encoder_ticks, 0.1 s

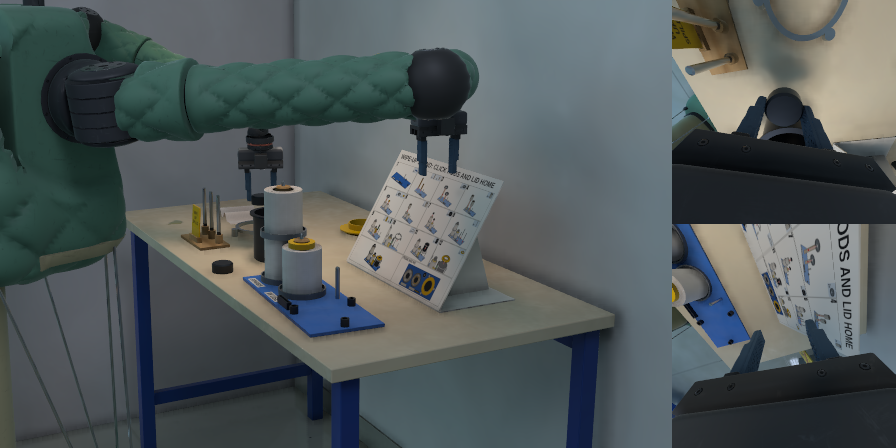R joints 99 52 -99 101 -86 87 -23, 801 -299 283, 0 0 -100, 95 -32 0, 58. L joints 103 49 -121 108 91 -67 113, 742 265 135, 1 0 -100, 84 -55 1, 49. Torso joints 682. Base. Camera -719 -1828 697, 61 75 -24, 78 -63 0
3169,2640,927,3194,1073,3037,1786,58,3225,2604,669,3279,3086,1287,3339,49,682,0,0,2048

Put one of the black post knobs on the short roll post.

3169,2639,926,3194,1073,3037,1786,58,3259,2593,684,3309,3114,1256,3369,39,682,0,0,2048
